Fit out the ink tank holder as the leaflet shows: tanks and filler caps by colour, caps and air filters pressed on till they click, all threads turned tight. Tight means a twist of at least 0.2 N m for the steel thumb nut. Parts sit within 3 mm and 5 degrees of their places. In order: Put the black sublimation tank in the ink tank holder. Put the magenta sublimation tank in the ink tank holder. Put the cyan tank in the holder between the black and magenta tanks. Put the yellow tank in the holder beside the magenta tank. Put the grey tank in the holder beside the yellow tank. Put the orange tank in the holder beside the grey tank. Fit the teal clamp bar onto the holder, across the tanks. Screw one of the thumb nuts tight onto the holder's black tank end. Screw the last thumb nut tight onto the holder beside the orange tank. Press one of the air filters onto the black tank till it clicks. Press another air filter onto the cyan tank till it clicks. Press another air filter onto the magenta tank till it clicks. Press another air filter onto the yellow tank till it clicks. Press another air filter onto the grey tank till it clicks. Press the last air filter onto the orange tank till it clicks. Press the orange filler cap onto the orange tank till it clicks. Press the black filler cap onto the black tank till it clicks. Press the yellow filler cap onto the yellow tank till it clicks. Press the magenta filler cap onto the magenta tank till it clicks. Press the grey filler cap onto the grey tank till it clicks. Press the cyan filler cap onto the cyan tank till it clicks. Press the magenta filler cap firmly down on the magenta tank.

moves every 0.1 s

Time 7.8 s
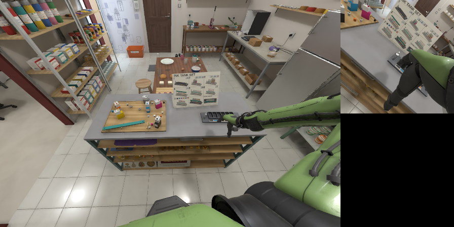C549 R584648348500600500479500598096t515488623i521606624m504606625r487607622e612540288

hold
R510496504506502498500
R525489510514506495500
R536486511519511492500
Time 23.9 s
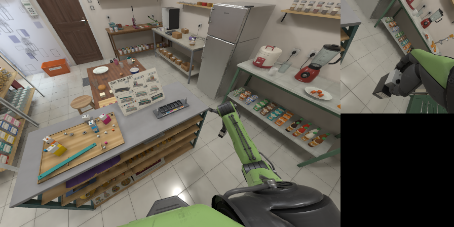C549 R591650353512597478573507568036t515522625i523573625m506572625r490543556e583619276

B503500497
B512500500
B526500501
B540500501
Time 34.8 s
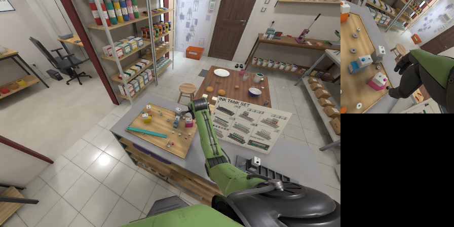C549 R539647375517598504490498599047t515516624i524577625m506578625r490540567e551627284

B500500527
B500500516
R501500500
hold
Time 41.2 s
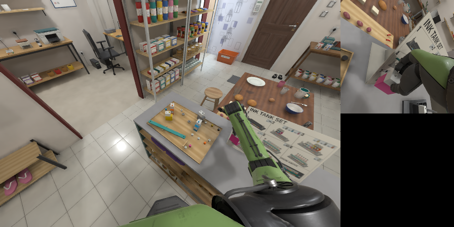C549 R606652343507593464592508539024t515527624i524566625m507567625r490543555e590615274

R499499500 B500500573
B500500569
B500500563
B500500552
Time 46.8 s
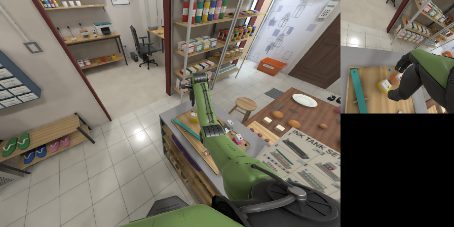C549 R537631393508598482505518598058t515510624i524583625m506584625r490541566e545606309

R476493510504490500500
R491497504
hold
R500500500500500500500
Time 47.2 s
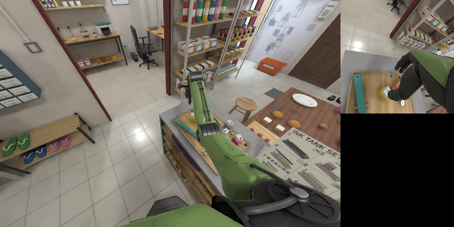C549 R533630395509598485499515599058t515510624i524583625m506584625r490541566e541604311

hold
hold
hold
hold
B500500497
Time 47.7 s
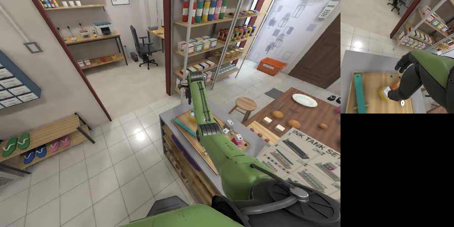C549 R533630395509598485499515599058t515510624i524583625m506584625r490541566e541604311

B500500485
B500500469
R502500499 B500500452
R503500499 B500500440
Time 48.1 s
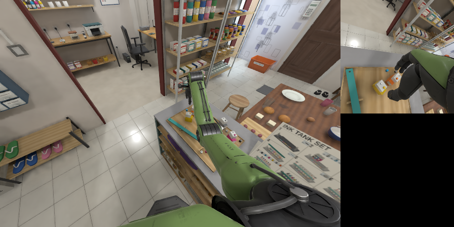C549 R534630395509598485499515599058t515510624i524583625m506584625r490541566e544604310

B500500432
B500500428
B500500428
R500499499 B500500434
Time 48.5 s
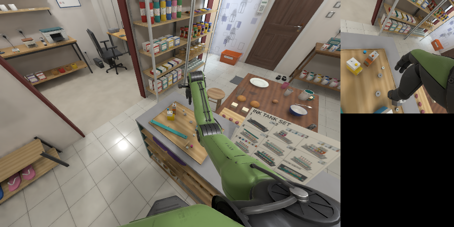C549 R534630395509598485499515599058t515510624i524583625m506584625r490541566e542604310

B500500442
R500500500 B500500454
B500500469
R498500500 B499500487
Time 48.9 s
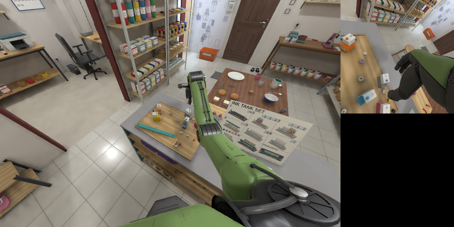C549 R533630395509598485499515599058t515510624i524583625m506584625r490541566e541604311

R497500500 B492500498
B478500502
B462500501
B451500500
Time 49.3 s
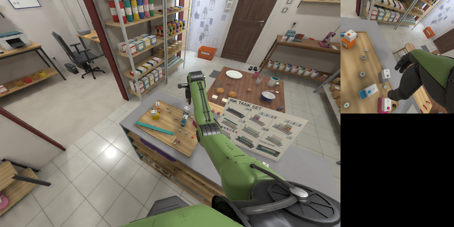C549 R533631394509598484499516599058t515510624i524583625m506584625r490541566e542604308

B447500500
B451500500
B463500501
B480500501
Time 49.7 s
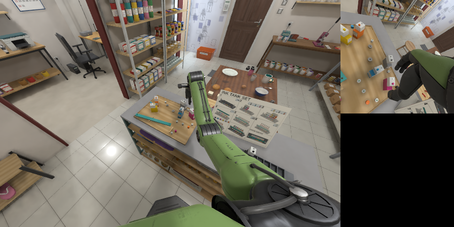C548 R533630395509599486499515599058t515510624i524583625m506584625r490541566e541605312

B494500495
B501500480
R501501503 B501500462
R503499499 B500500447
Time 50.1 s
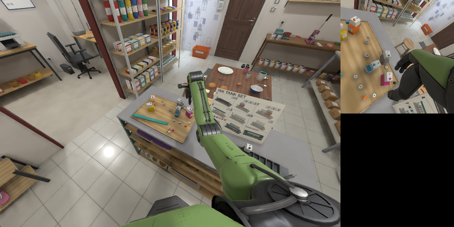C549 R534631394509598485499516599058t515510624i524583625m506584625r490541566e542604309

B500500438
B500500435
B500500440
B500500451
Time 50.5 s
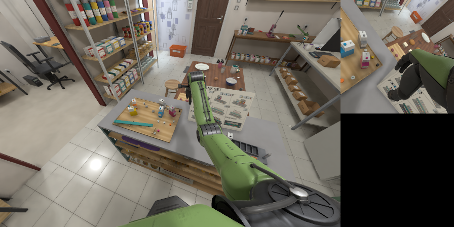C549 R534630395509598485499515599058t515510624i524583625m506584625r490541566e541604311

B500500467
B500500486
R498499500
hold
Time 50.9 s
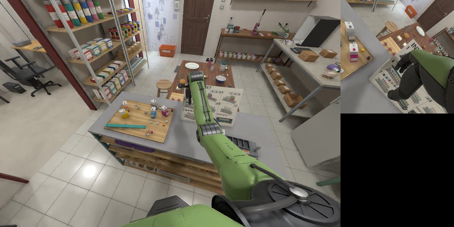C549 R533630395509598485499515599058t515510624i524583625m506584625r490541566e541604311

hold
hold
R502500499
R501500499
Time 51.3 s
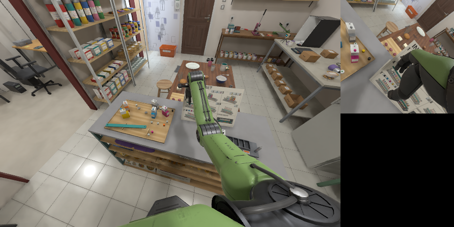C549 R533630395509598485499515599058t515510624i524583625m506584625r490541566e541604311

hold
hold
R500502500
R500507500e500507500
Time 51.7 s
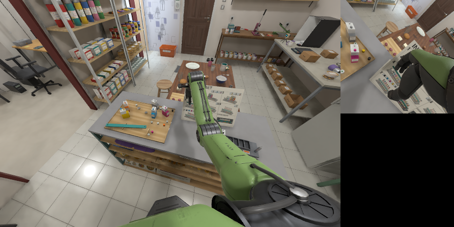C549 R533630395509598485499515599058t515510624i524583625m506584625r490541566e542604310

R500514500e500515500
R500521500e500521500
R500526500e500523499
R500526500e500523499
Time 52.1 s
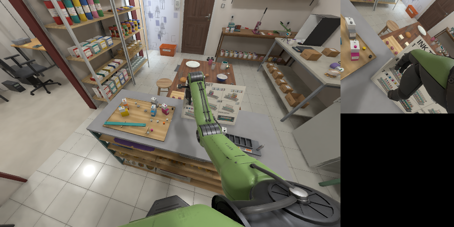C549 R533631395509598485499515599058t515510624i524583625m506584625r490541566e542605310

R500524500e500523499
R500521500e500522500
R500521500e500522500
R499521500e500522500
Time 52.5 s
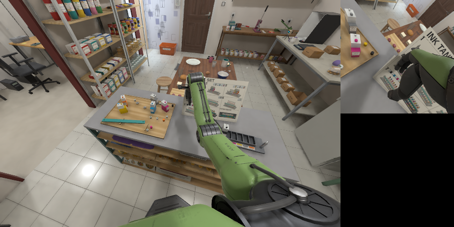C549 R533632395509598485499515599058t515510624i524583625m506584625r490541566e542606310

R500522500e500522500
R500522500e500522500
R500520500e500521500
R500513500e500518502
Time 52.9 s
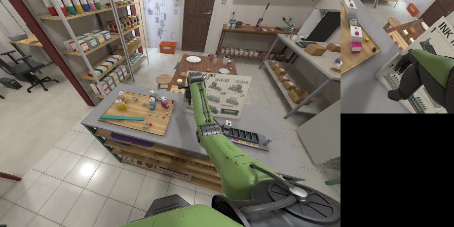C549 R533632395509598485499515599058t515510624i524583625m506584625r490541566e542605310

R500505500
hold
hold
hold
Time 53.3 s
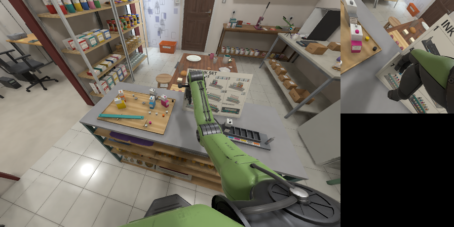C549 R533630395509598485499515599058t515510624i524583625m506584625r490541566e542604311

hold
R485498506502493499500
R469495513505485499500
R456492517507479497500
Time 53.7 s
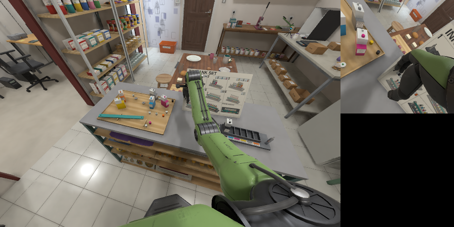C549 R527629397511599489489512599058t515510624i524583625m506584625r490541566e538603312

R450491519508476496500
R447492519510475495500
R447495518511474494500
R449500516511473492500
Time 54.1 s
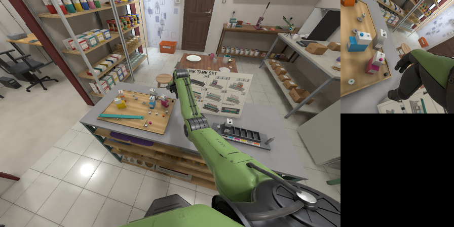C549 R507626406519598508455502589058t515510624i524583625m506584625r490541566e527597314

R452505514511474490500
R462510509510477490500
R473512506507482491500
R486508503504490495500
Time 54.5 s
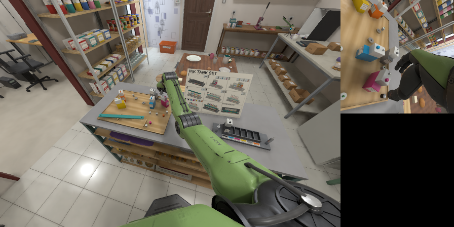C549 R491629412527592528428500569058t515510624i524583625m506584625r490541566e519592315

R495503501
hold
hold
hold
hold
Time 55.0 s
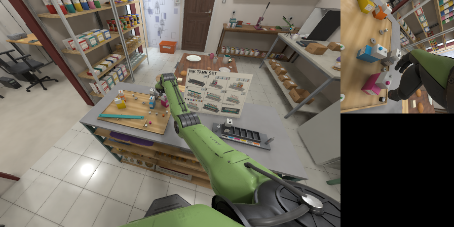C549 R490630412527591530426500567058t515510624i524583625m506584625r490541566e518592314

R499509501499501501500
R497519502498502502500
R498524501
R499521501
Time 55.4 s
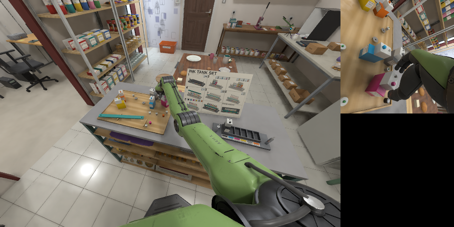C549 R489636412527592528427500569058t515510624i524583625m506584625r490541566e518591315

R500513500500500500500
hold
hold
Rt500505500i500496500m500496500
Rt500513500i500488500m500488500
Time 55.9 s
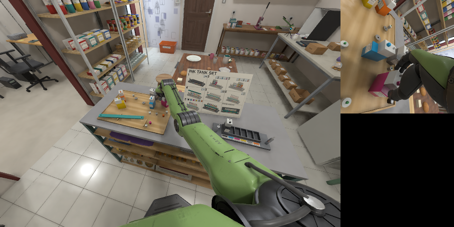C549 R489640412527592528427500569056t515511624i524583625m506583625r490541566e518591315

Ri500488500m500488500
Rt500501500i500499500m500499500
Rt501508499i499498499m500499499r500500499
Rt502525494i499490498m500491497r500500497
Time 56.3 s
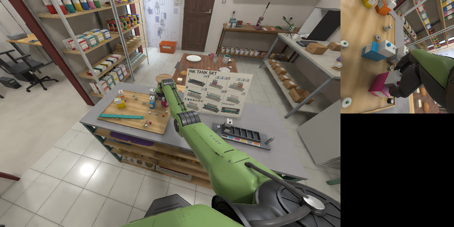C549 R489640412527592528427500569041t515519624i524575625m506575625r490541566e518591315

Rt504539486i498481495m499482494
Rt504537485i498481495m499482494r500500497
R500498500t504539484i498477494m499479493r500500497
R500486500t504537485
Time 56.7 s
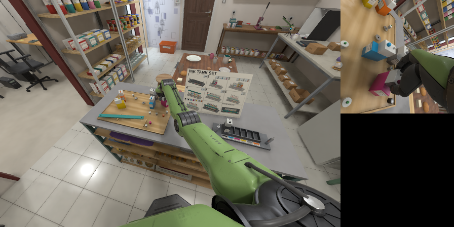C549 R489639412527592528427501569035t516524624i523574625m506574625r490541562e518591315

R500474500t503535487i498479495m500481494r500500497
R499478500t503532489i498483496m500484495
R499490499t502527491i498486497m500487496r500501497
Rt502523494i499488498m499489497r500501497
